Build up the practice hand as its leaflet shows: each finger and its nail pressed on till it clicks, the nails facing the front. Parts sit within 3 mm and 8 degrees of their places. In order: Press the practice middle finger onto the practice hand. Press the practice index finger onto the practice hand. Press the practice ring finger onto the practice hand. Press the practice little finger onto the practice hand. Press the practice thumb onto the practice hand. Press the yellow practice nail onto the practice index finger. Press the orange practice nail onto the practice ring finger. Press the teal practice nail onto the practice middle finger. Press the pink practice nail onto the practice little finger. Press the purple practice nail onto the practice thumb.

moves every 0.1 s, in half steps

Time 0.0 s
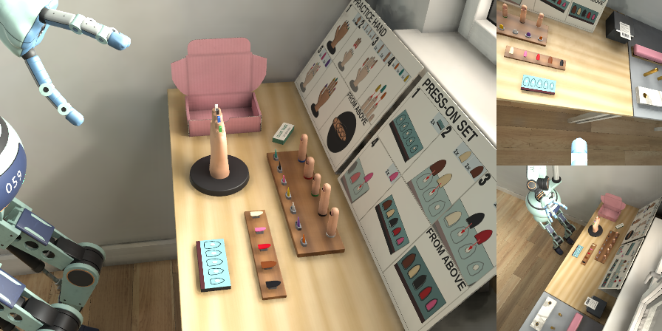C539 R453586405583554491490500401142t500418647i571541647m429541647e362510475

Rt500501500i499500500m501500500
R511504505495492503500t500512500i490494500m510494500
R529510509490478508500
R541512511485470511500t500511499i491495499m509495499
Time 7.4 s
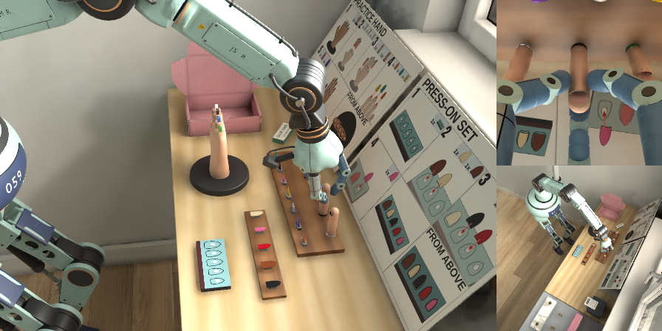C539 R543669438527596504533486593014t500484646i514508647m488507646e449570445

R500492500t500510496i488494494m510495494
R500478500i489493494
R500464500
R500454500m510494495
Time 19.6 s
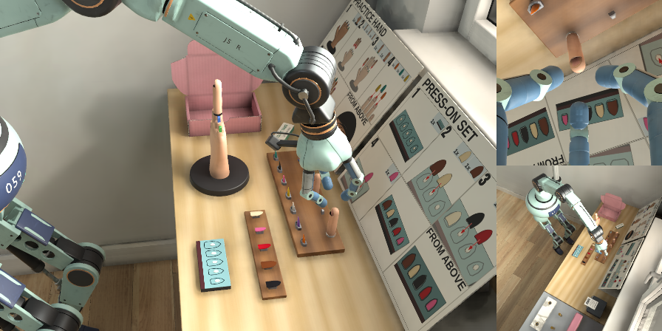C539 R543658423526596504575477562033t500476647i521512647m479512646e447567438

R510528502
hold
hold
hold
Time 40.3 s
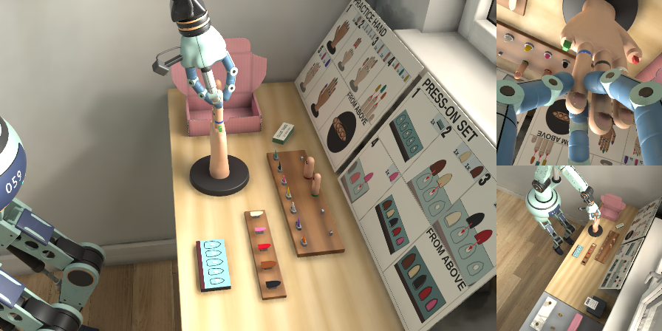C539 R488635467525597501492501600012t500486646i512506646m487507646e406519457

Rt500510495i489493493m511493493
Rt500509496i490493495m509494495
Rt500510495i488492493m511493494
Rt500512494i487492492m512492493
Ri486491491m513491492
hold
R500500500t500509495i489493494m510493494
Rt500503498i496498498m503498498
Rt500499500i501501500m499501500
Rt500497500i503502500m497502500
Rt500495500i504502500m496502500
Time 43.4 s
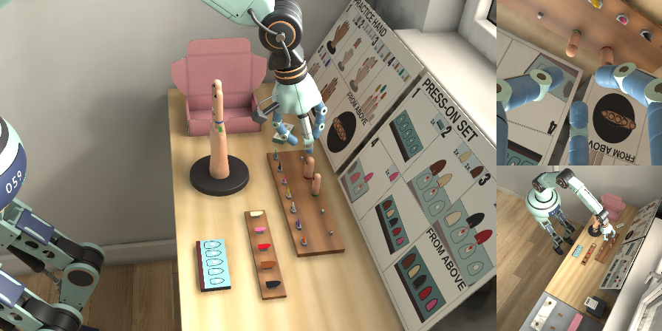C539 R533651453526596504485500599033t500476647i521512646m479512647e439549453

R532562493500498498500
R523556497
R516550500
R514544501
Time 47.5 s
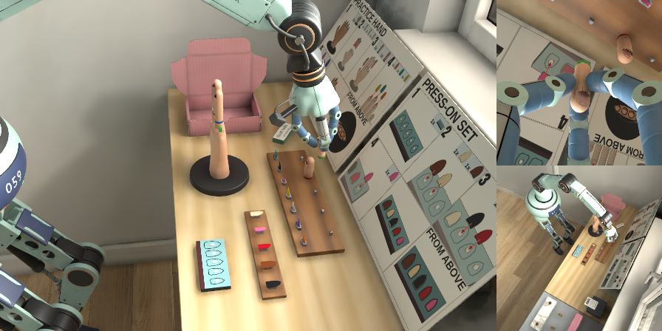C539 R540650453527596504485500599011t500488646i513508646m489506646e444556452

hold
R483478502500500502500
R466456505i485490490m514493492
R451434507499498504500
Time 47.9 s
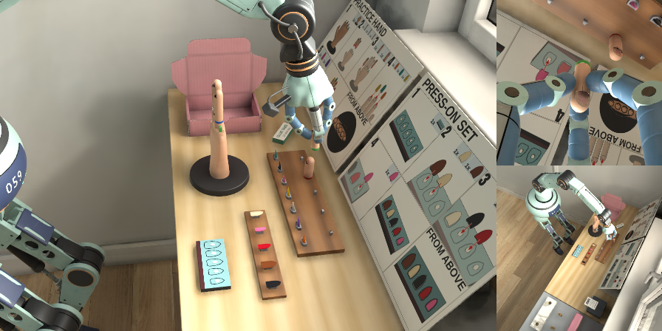C539 R536644454526596504485500599010t500488646i513508646m489506646e441551453

R442424510500498508500
R438416511500498508500
R438418511500498508500
R434422510500498510500
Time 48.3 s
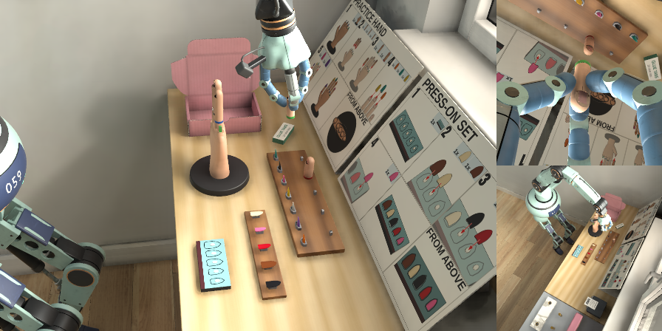C539 R522626456521598505483499599011t500488646i513507646m489506646e429537453

R430426509500500510500
R428440510498500508500
R430456511
R428468512
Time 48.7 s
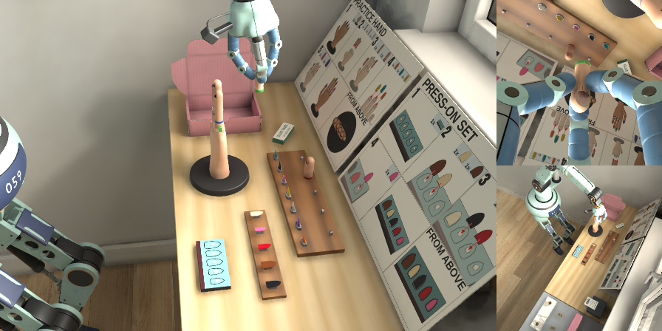C539 R508615458518598504483499599010t500488646i513507646m489506646e416525454

R426480512
R428494510
R434508510
R456528506
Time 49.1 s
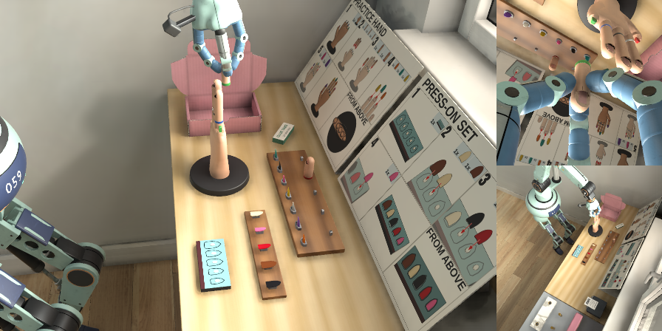C539 R491615461518598504483499599010t500488646i513507646m489506646e403517455

R479544503
R494554501
R498554500502500502500
R500552500
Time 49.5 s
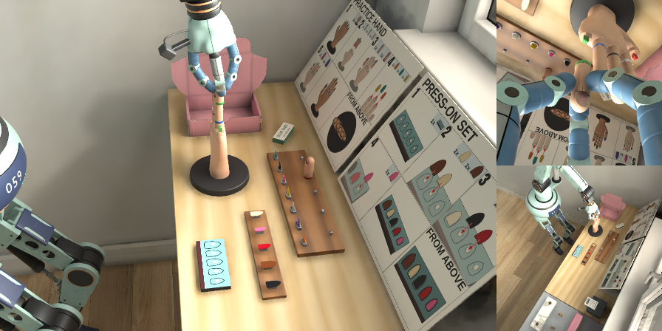C539 R490626461516599505483498599010t500488646i513507646m489506646e405518455

R500546500
R500530500
hold
Rt501512493i484490490
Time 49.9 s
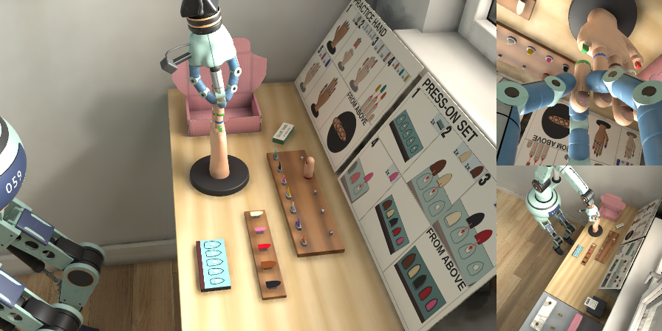C539 R490631461516599505483498599010t500488646i513507646m489506646e409520455

Rt501512494m513494493
R500502502
R500516502
R500528500
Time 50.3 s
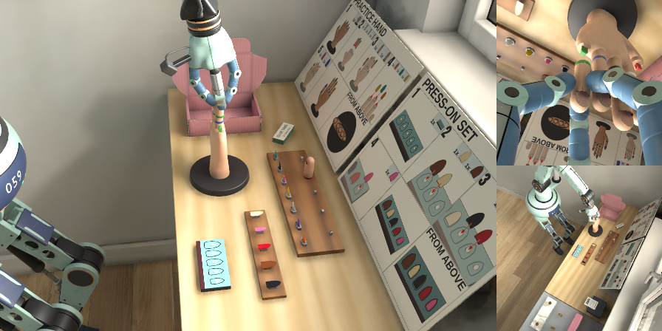C539 R490633461516599505483498599011t500488646i513507646m489506646e409521455

R500530500
R500524500
R500514500
hold
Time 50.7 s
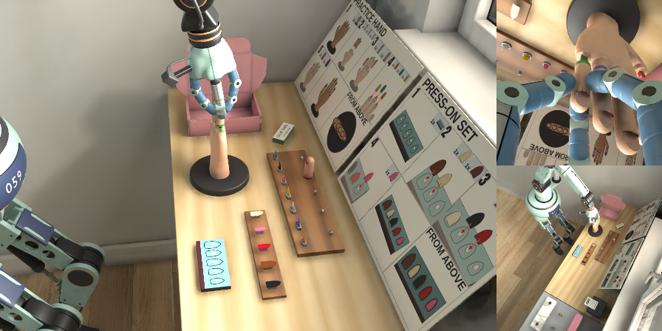C539 R490638461516599505483498599011t500488646i513507646m489506646e412522455

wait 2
R500502500
R500504500
R500508500
R500510500
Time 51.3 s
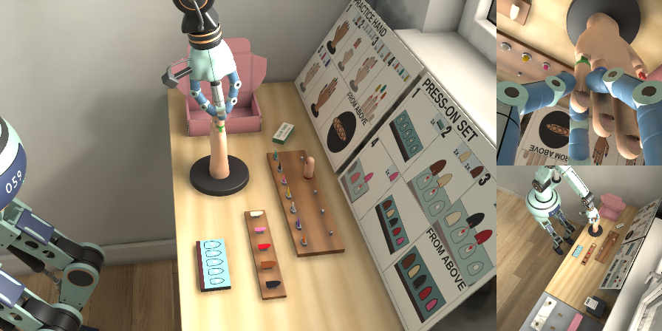C539 R490639461516599505483498599011t500488646i513507646m489506646e412523455

R500514500
R500514500
R500512500
R500510500
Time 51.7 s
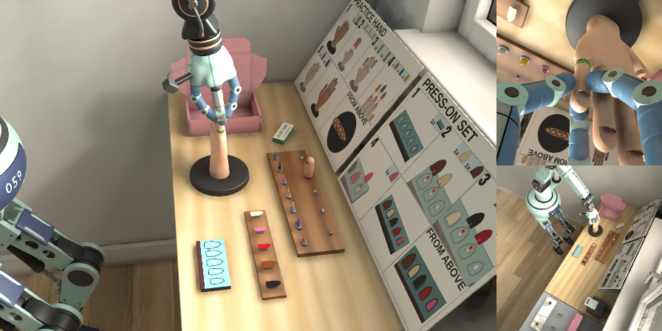C539 R490641461517599505483498599010t500488646i513507646m489506646e414524455

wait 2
R500500500
R500496500t501512493
hold
Rt501512493
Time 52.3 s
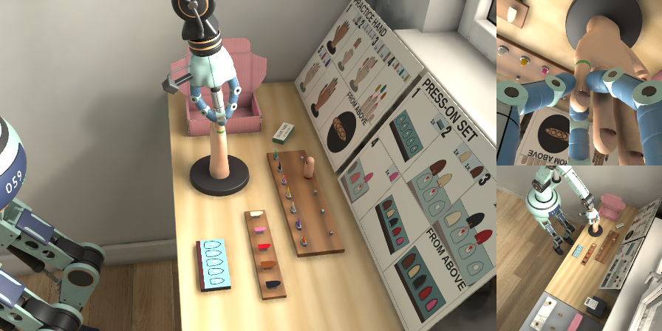C539 R490641461516599505483498599011t500488646i513507646m489506646e414524455

Rt501512494
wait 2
R500498500t501512493i483490489m512494493
R500500500t501509495i487492492m509495495
Rt500503499i495497498m503498499
Rt500499500i501500500m499501500
Rt500497500i503502500m497502500
Rt500495500i504502500m496503500
Rt500489500i508505500m491505500
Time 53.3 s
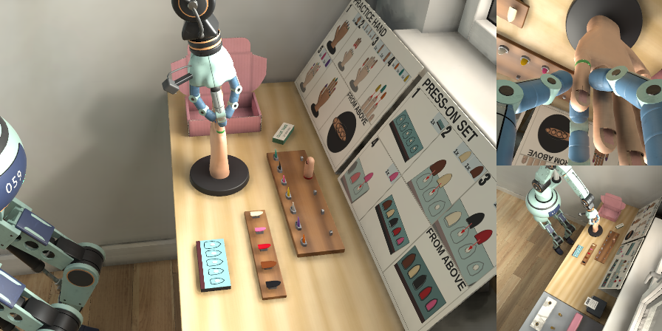C539 R490641461517599505483498599019t500483646i517509646m486508646e414524455

Rt500491500
Ri503502500
hold
hold
R500496500
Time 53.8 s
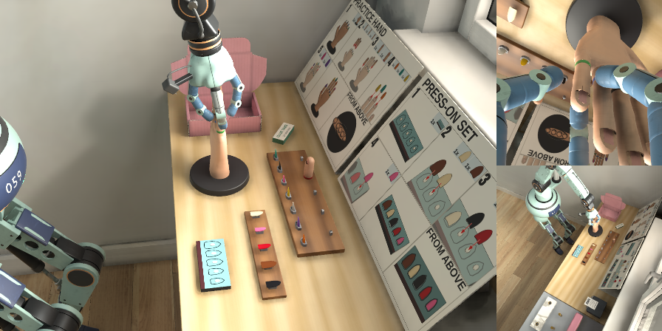C539 R490641461516599505483498599033t500476646i521512646m479512646e414524455

R500474500
R500448500
R500430500
R504426501
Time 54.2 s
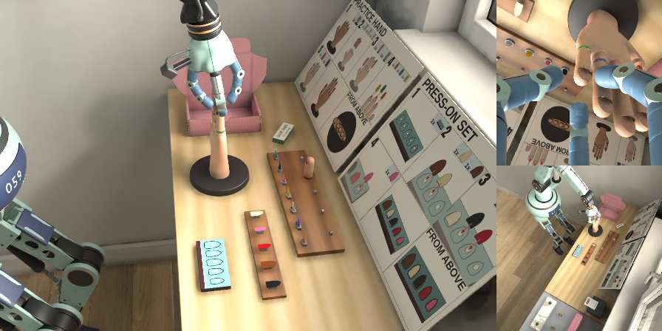C539 R490632461517598505483498599033t500476646i521512646m479512646e409520455

R520428502
R539442507
R570474509
R590508512500500500500
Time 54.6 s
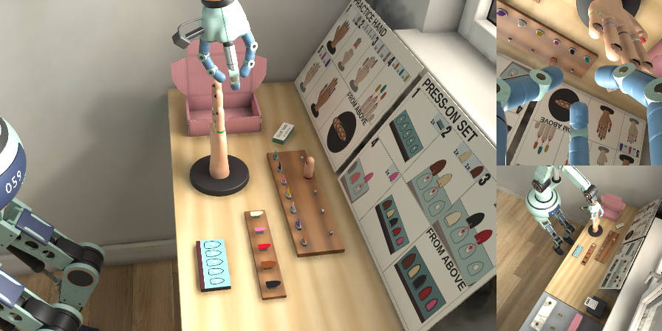C539 R498620462516599505483498599033t500476646i521512646m479512646e410521455

R590530512500506498500
R574538510502514498500
R552536507505524497500
R538534504507534495500
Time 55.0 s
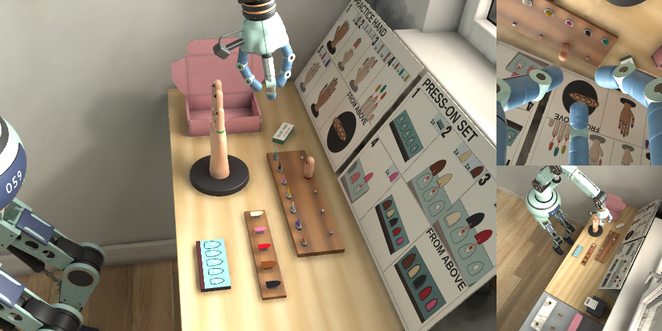C539 R514627464517598505493496600033t500476646i521512646m479512646e424532457

R532538503509538496500
R532542503509536496500
R532548505507536495500
R530550505507536495500
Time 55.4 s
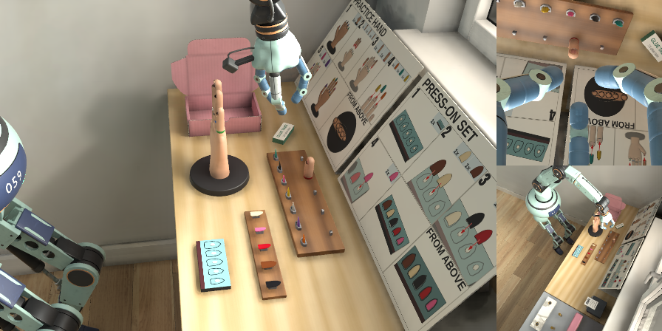C539 R522636465521598505521490597033t500476646i521512646m479512646e430538457

R530552505507536495500
R530554505507536495500
R530552505507536495500
R528550504509536498500
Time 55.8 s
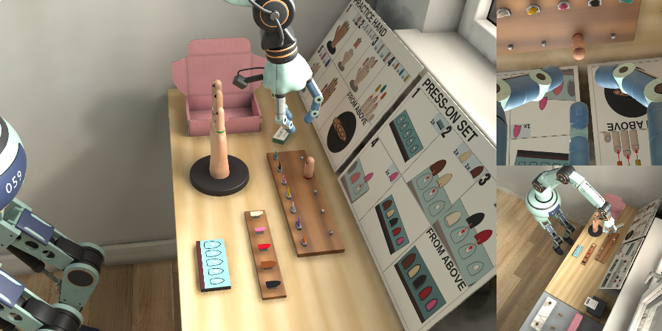C539 R528647466525597505546484587033t500476646i521512646m479512646e437546458

R524542503509532498500
R520538502507530497500
R518544502503518497500
R520550502
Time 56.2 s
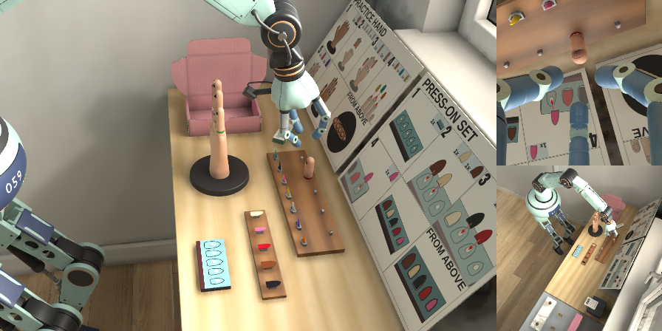C539 R533657467527596504563479575033t500476646i521512646m479512646e442553459

R520552502
R514546503
R508526502
R502508500
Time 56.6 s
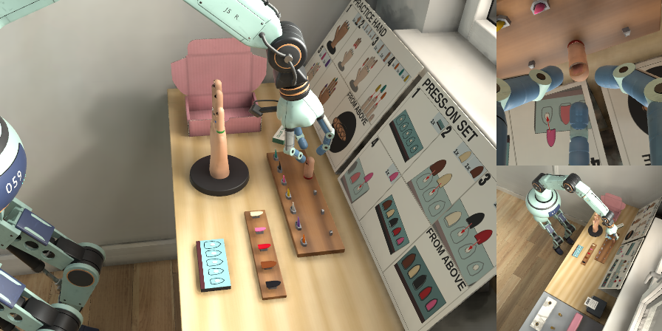C539 R536666467527596504563479575033t500476646i521512646m479512646e446561459

hold
hold
R506516501
R510532502
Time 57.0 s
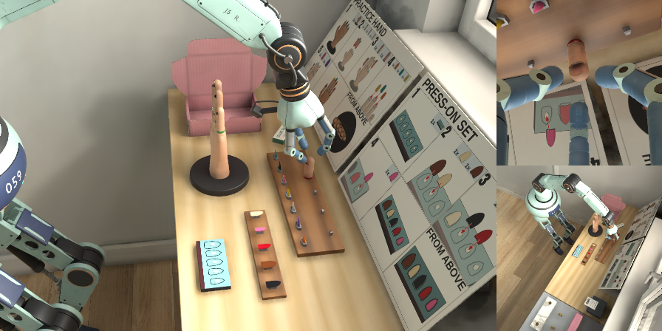C539 R537666467527596504563479575033t500476646i521512646m479512646e446562459

R506540501
R502536500
R500522500
hold
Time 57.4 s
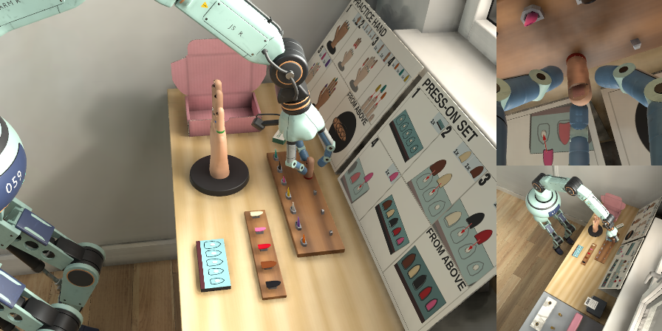C539 R538674468527596504563479575033t500476646i521512646m479512646e449567460

hold
Rt500504500i496498500m503498500
hold
Rt500504500m503498500
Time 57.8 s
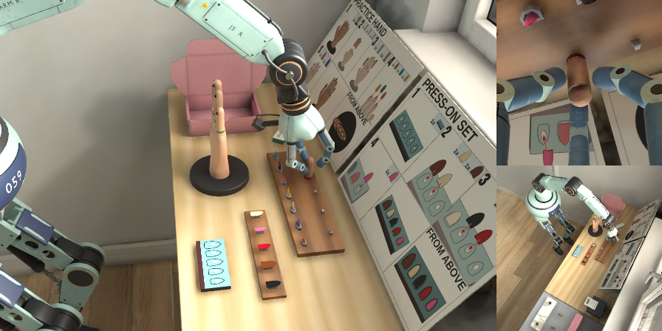C539 R538674468527596504563479575027t500479646i518510646m481511646e449567460

Rt500504500i496498500m504498500
Rt500504500
Rt500504500i496498500m504498500
Rt500504500i496498500m504498500
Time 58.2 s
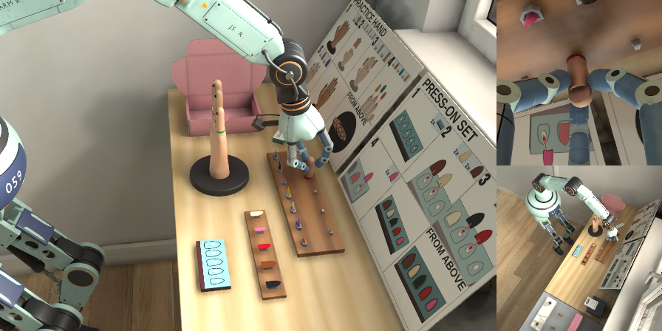C539 R538674468527596504563479575019t500483646i515509647m484509646e449567460

Rt500499500i501500500
Rt500502499i497498498m503498498
Rt500507496i490494494m509495495
Rt500512495i485492492m512493493
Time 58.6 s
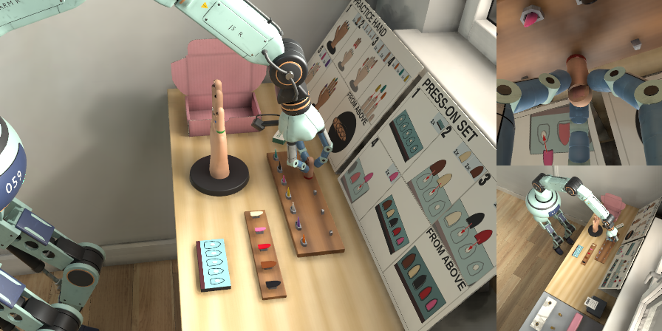C539 R538674468527596504563479575017t500484646i514508646m486508646e449567460

Rt500509496i489494494m509495495
R500498500i490494495
R500488500
R500474500
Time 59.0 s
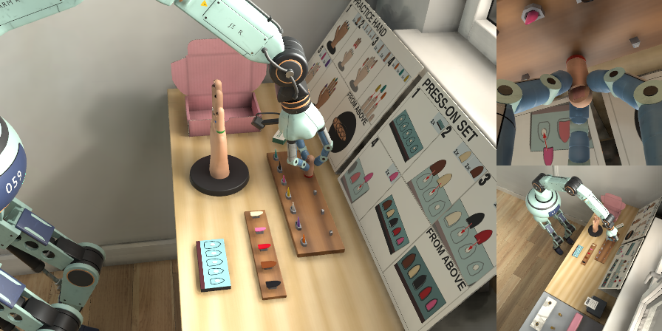C539 R538673467527596504563479575016t500484646i514508646m486508646e448566460

R500460500
R500448500
R500434500
R502422500
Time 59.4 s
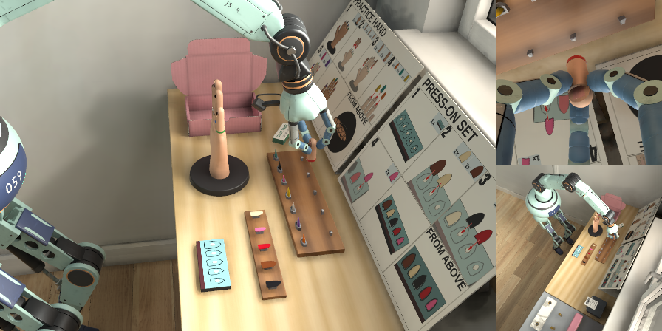C539 R538660467528596504563479575016t500484646i514508646m486508645e445560459

R502426500
R500440500
R500466500
hold
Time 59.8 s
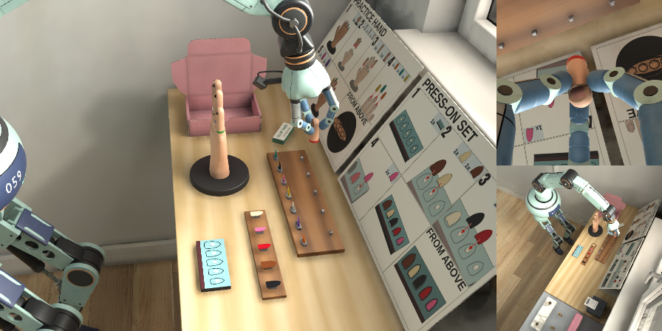C539 R538649467528596504563479575016t500484646i514508646m486508645e442554459

R500500500
hold
R498496500
R487476503
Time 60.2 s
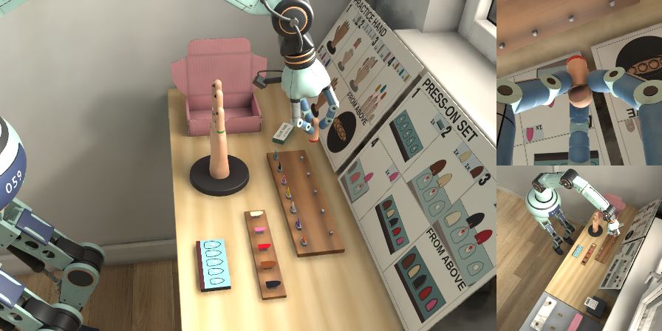C539 R537649468527596504563479575016t500484646i514508646m486508645e442553459

R474450508502502502500
R462426514501502504500
R453410518501502504500t500509496i488494494m510494495
R451408518501504504500t500510495i487493493m511493494
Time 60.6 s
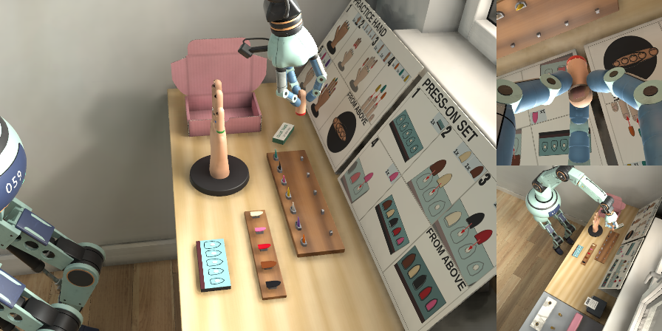C539 R530634470526596505564479574016t500484646i514508646m486508645e434542460

R447408517499504506500t500511495i485492492m513492493
R440418519499502506500t500512494
R431430524501502506500i485491492
R427448525
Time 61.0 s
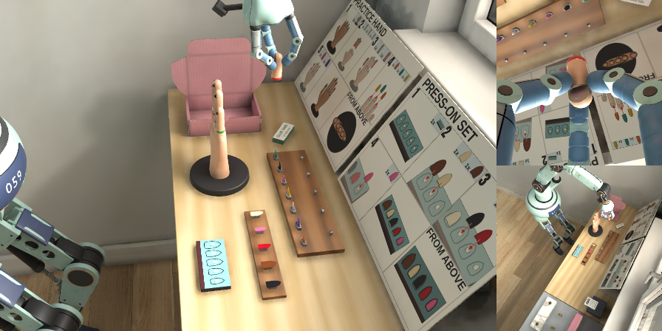C539 R515615475523597504567481572015t500485646i513508646m486508645e421529460

R427466525
R425480524
R425490524
R423496526
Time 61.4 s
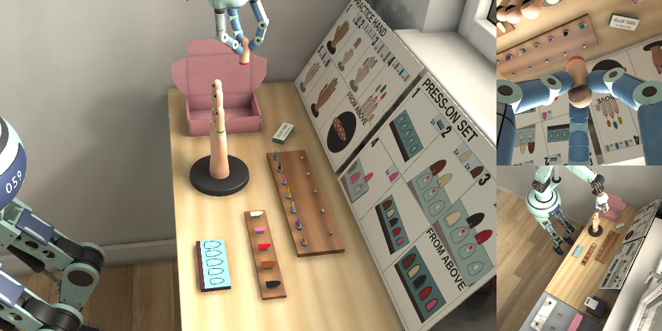C539 R498612481523597504567481572015t500485646i513508646m486508645e408520460

R424502526
R436514520
R451528516
R473544510
